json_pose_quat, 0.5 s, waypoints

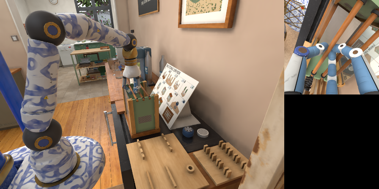R 428 221 218, 1 2 -100, 100 0 1, 6, tips 0 -16 147, 7 5 146, -6 5 146. Base. Camera 303 -471 539, 21 87 -44, 96 -27 -6
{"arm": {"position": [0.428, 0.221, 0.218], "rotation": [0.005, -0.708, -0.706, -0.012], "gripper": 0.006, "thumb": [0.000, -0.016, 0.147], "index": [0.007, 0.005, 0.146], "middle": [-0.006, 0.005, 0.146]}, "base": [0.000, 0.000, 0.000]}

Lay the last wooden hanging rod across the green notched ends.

{"arm": {"position": [0.429, 0.221, 0.219], "gripper": 0.026, "thumb": [0.000, -0.020, 0.147], "index": [0.018, 0.010, 0.147], "middle": [-0.018, 0.010, 0.147]}}
